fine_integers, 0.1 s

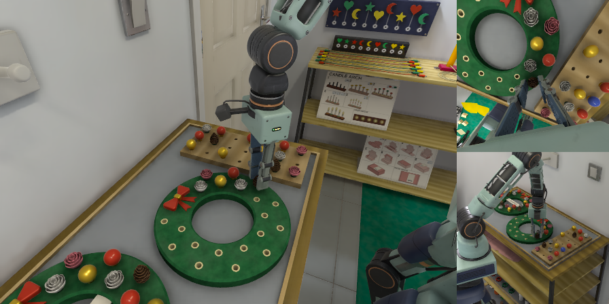R 424 195 63, 0 0 -100, 88 -47 0, 28. Base. Camera 173 592 471, 53 -61 -59, -75 -66 1
42400,19514,6342,26937,16143,-5,2799,0,0,0

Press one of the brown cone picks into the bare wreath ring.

42387,19468,6491,26935,16136,34,3406,11,7,0
